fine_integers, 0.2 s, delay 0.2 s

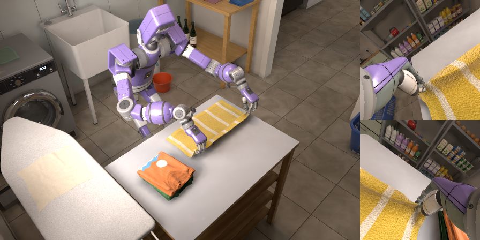R 704 -199 886, 10 1 -100, 100 0 10, 2, tips 16 36 125, 21 53 126, 4 53 128, -13 47 122. L 694 209 886, 10 0 -99, -99 0 -10, 0, tips 16 -36 125, 21 -50 126, 4 -50 126, -13 -47 122. Base. Camera 1480 -1016 2102, -56 49 -67, 68 73 -3
70444,-19857,88582,21756,21718,1125,159,1570,3620,12478,2091,5272,12633,362,5285,12753,-1282,4731,12194,69429,20917,88572,-21686,21705,-1132,0,1611,-3624,12481,2144,-5027,12565,428,-4995,12551,-1285,-4745,12191,0,0,0

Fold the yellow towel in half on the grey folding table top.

67678,-20126,90513,21066,21025,2414,0,2016,7277,10654,1895,2795,11413,513,3768,11932,-1279,4767,12154,66597,20834,90553,-21011,21014,-2382,0,1992,-7258,10646,1844,-2755,11433,495,-3962,11960,-1285,-4737,12191,6,0,1
